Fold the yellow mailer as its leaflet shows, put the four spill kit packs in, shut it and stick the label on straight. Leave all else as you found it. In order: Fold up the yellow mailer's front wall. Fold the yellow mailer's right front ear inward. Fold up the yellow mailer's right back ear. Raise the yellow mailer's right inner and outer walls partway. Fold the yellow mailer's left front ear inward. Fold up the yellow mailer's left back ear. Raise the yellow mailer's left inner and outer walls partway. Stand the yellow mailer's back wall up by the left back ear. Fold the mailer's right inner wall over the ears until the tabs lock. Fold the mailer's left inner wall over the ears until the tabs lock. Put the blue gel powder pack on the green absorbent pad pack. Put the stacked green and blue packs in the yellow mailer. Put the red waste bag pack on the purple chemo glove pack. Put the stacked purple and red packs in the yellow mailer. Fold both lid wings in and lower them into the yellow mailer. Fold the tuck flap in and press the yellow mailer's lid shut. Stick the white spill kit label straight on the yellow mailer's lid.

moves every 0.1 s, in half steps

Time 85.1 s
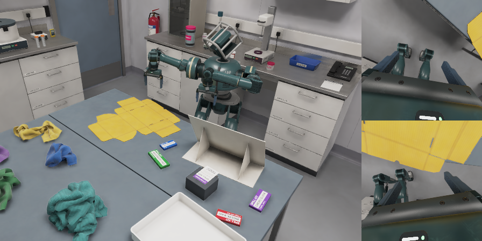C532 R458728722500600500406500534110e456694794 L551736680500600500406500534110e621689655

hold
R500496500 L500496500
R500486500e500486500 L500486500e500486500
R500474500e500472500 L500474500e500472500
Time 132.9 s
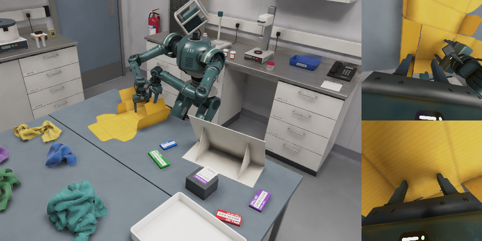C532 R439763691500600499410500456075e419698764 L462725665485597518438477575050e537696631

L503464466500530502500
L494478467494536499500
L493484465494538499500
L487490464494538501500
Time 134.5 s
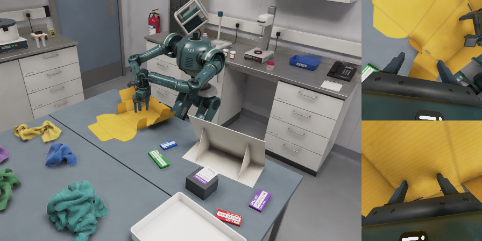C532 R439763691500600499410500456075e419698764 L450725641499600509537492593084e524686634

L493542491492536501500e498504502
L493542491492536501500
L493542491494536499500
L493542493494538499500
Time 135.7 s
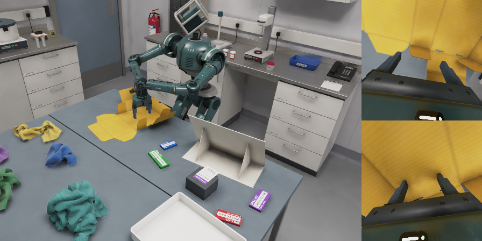C532 R439763691500600499410500456075e419698764 L448740638500600500577500564100e523691635

L499586496
L500576498500498500500
L509536505
L515494512500500500505
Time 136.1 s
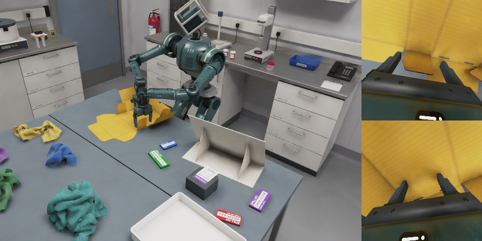C532 R439763691500600499410500456075e419698764 L449756638501600500576500565100e524697637

L518470515502500498500
L520466517505500495506
L522468519507500493500e512484487
L523470521507500493500
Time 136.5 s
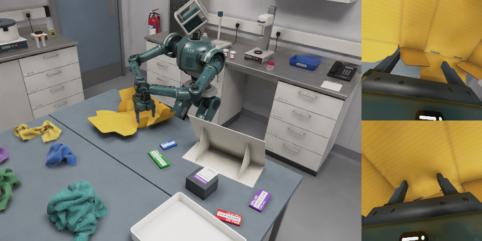C532 R439763691500600500410500456075e419698764 L453749642502600502576497565107e527695634

L527474524507500493500
L529478526507500493500
L532484529505500493500
L534490529505500493500
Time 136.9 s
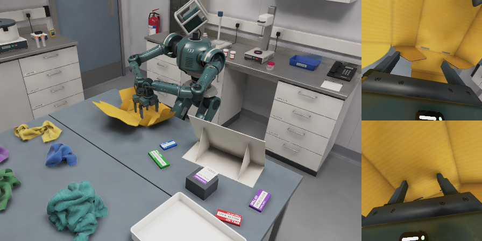C532 R439763691500600499410500456075e419698764 L459742647505600505576493565107e530693632

L536500531
L538508533
L538512533505502493500
L536516533510502489500
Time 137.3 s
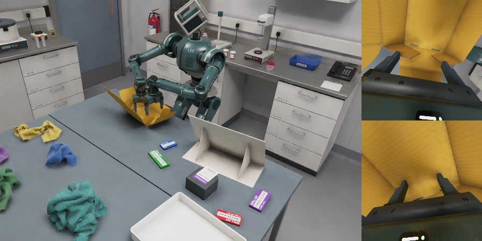C532 R439763691500600499410500456075e419698764 L467741654506600505576492565107e535694630

L536518533514500484500
L534522529514500484500
L520526517503500496500
L505528505493500507494
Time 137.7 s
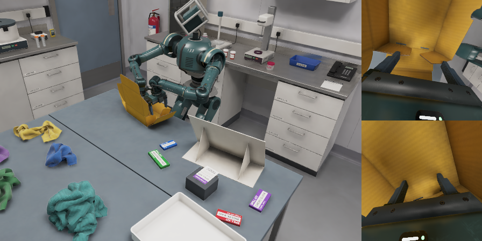C532 R439763691500600499410500456075e419698764 L473742660512599511575484564106e538697630

L495526495493500507500
L491524493498500502486
L489528494498500500500
R500524502 L489528494498500502473
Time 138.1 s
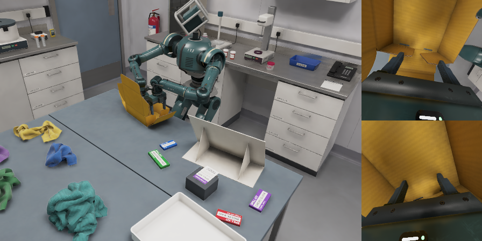C532 R439763691500600499410500456075e419698764 L472744659506600505576492564088e538697630

R500488502 L487532494495500507500
R500444502502502498500 L488532496493500509500
R498412498500510500500 L494526497495500505500
R498414498500522500500
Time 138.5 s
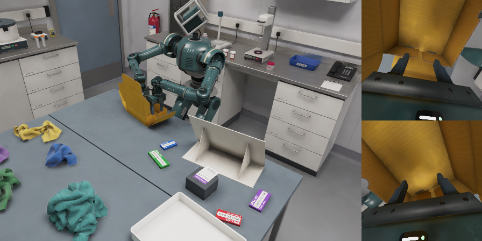C532 R440755692500600500410500457075e417694764 L469745658500600500576500565063e539697630

R498424498500530500500
R498430498500534500500
R498434500502536500500e492466497
R495438503502536498500
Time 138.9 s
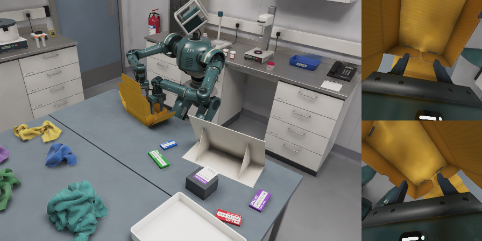C532 R439737692500600500402500482075e416687763 L469745658499600500576500565063e539697630

R482448516500536498500
R470462530500536500500
R460480543502534500500
R455494548502534500500
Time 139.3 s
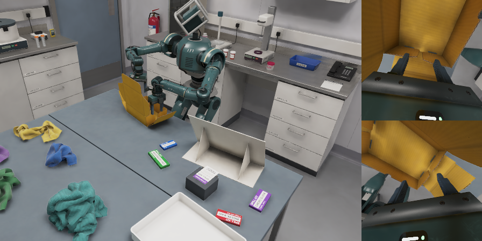C532 R434727698500600500400500510075e413683770 L469745658499600500576501565063e539697630

R455502550500536500500
R455504550500536500460
R453504550500536500460
R453502548502536500460
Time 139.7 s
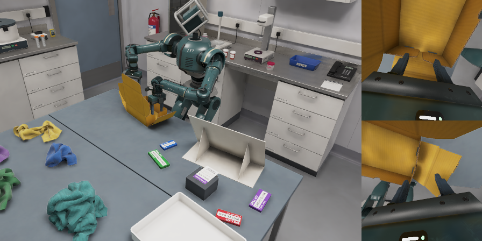C532 R424727710500600500407500536061e411684783 L469745658499600500576500565063e539697630

R455502548502536498460
R455502550500534498460
R453504550500534500460
R455508546502536500466
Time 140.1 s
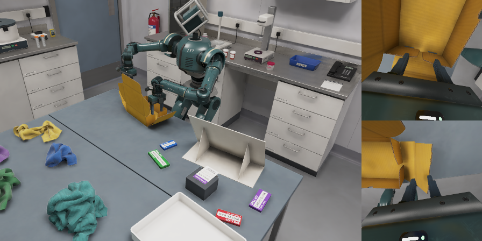C532 R414728721501600500420501560025e412683796 L469745658499600500576501565063e539697630

R465524538502536500500e506498543
R476538525500532500500e506502531
R486530512500520500500
hold
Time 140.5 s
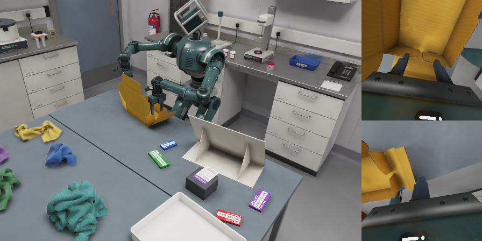C532 R408733727501600500435501576000e413683802 L469745658499600500576501565063e539697630

hold
R498502498
R498508498
R492538499
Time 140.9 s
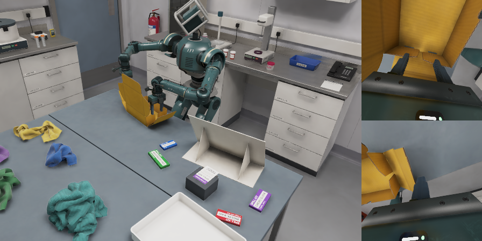C532 R408734727500600500435500576000e413684803 L469745658499600500576501565063e539697630

R490562497502500500510
R505536480500500500507
R525494463500500500500
R534470454
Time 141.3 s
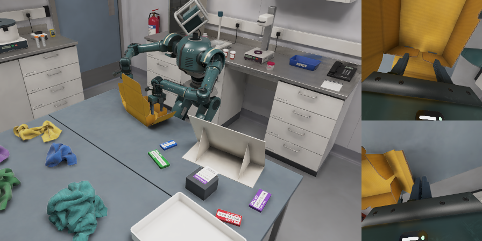C532 R410740724500600500436500577004e413687799 L469745658499600500576501565063e539697630

R537470453
R535472452
R534472454500500500514
R530478460
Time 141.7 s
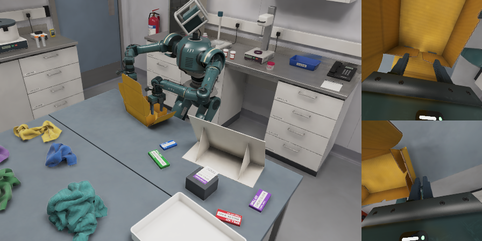C532 R419732713500600500436500576012e412686789 L469745658499600500576500565063e539697630

R527486465500500500523
R522494469
R522498469500500500517
R520504468
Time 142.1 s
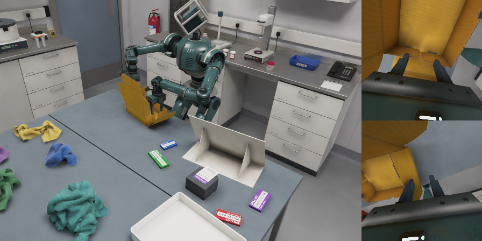C532 R425730706500600500436500577042e412686781 L469745658499600500576500565063e539697630

R520506470500500500516e502496472
R520510474
R517512476500500500517
R513516482
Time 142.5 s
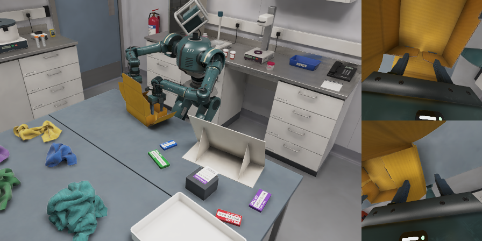C532 R428732702499600500436499577064e413686775 L469745658499600500576501565064e539697630

R508520485500498498511
R508528487
R510540485
R512552484
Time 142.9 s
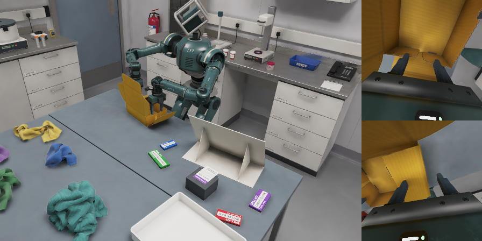C532 R431739699500600500435500576075e414689772 L469745658499600500576500565064e539697630

R510562485500500500490 L503522496
R505566491
R501564496500500500478
R495558503
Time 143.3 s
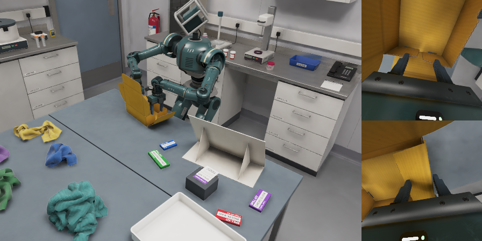C532 R432752697500600500435500576052e416695771 L469745658499600500577500564063e539697630

R493552507502500500490
R489542509511500508500
R488532511520500515488
R489516509515500512500
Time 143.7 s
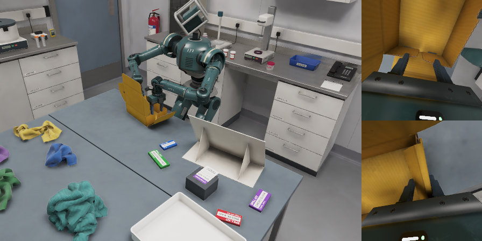C532 R430760700493599509436489576035e418698769 L469745658499600500577500564063e539697630

R491506507505500505490
R493502505498500498490
R493502507497500495490
R493500505495500495490
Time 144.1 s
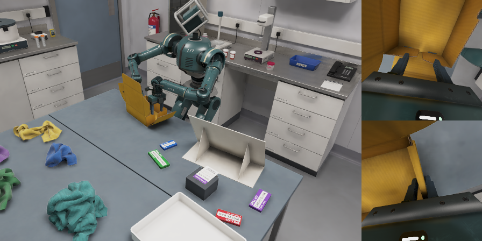C532 R429760701495600506435493576021e417698771 L469745658499600500576500564063e539697630

R493500505493502493490
R496500501493502493492e495494520
R498500500495500495500
R498498500498500498497
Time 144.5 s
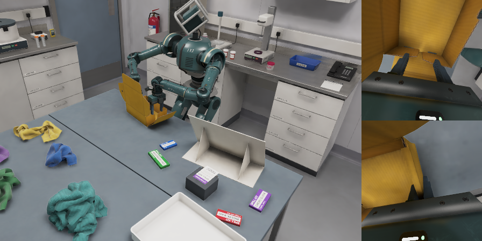C532 R429759701501600500435501576009e416698776 L469745658499600501577500564063e539697630

hold
hold
R498500498488500511500
R496502497479500523500
R496504497474500531500
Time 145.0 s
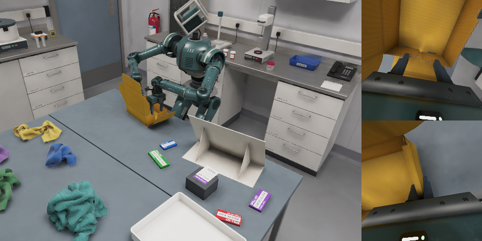C532 R429759701495600495435501576009e416698778 L469745658499600501577500564064e539697630

R498506498474500531504
R500510500475498533500
R502512502475498533500
R504514503476498531500
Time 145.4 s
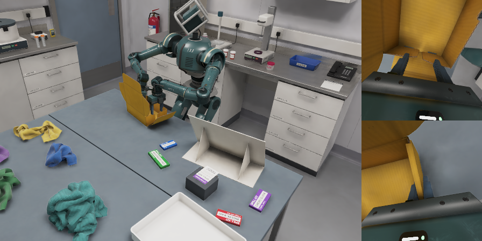C532 R427759700470592475437500577009e416700783 L469745658499600500577500564063e539697630

R504516503478496529500
R503524508491496523500
R504532515504496517500
R504534515506496513500
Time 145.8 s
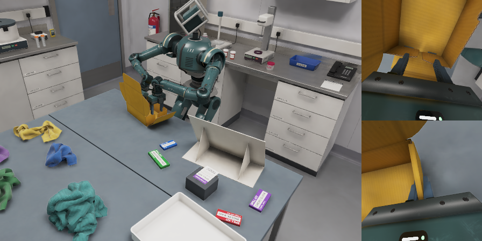C532 R426759699459585467436499577009e417702785 L469745658499600500577500564064e539697630

R504534515507498511510
R504534515507498509507
hold
hold
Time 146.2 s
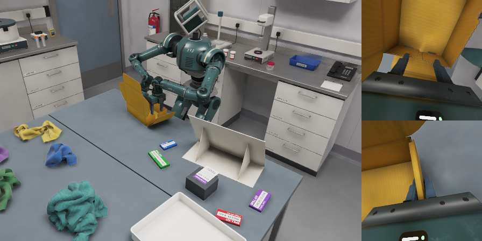C532 R426759700458585469436496576016e417702785 L469745658499600501577500564063e539697630

R505526509499500508508
R507514507e500502500
R509498505499500506500e498498498
R508484503507500495500e495490495
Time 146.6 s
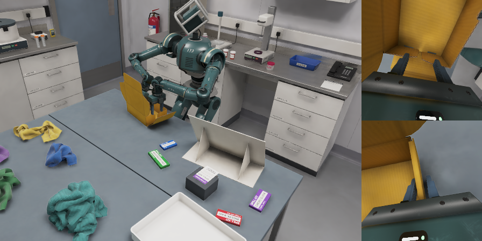C532 R427759701458586471436494576024e417702784 L469746659500600501577500564063e539697630

R502468498513500482500
R501458496518500472500
R502460498520500470500
R502462498520502470500
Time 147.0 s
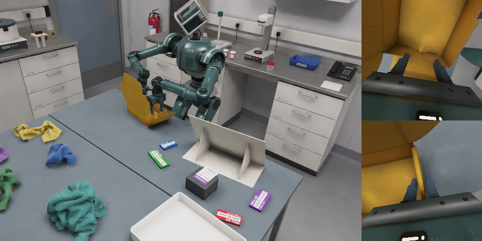C532 R428751701474595483435496576024e415696781 L469746659500600501576500564063e539698630

R502462498520502468500
R502462498523502467500
R502464498520500470500
R500478498513500482500
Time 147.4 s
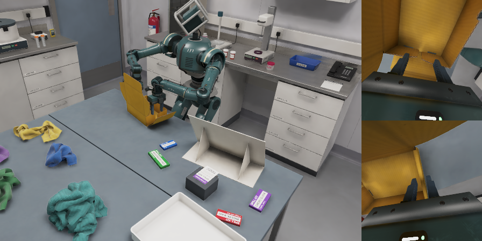C532 R429743701497600498435499576024e414692776 L469746659500600501576500564063e539698630

hold
R498502498
R498502498500500500476
hold
